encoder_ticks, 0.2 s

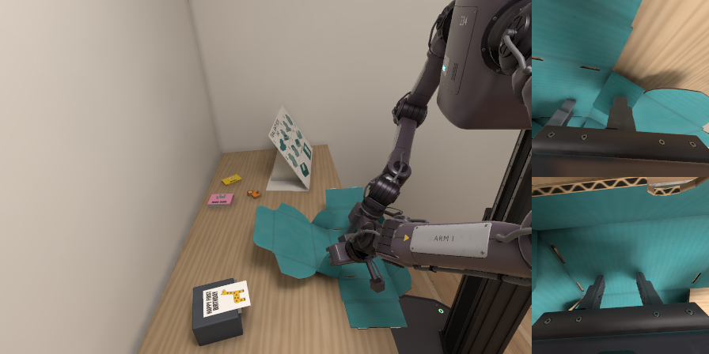R joints 16 19 -84 89 14 -63 58, 328 47 838, 42 10 -90, -24 97 0, 49. L joints 11 64 -70 108 -2 -21 28, 367 182 883, 47 -37 -80, 81 55 23, 0. Torso joints 920. Base. Camera 323 746 1494, 30 -81 -50, -95 -29 -11
2230,2261,1088,3064,2210,1329,2714,49,2171,2774,1257,3279,2021,1804,2367,0,920,0,0,2048

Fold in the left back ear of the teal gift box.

2224,2253,1094,3034,2200,1348,2718,50,2178,2725,1260,3223,2021,1848,2366,1,919,0,0,2048
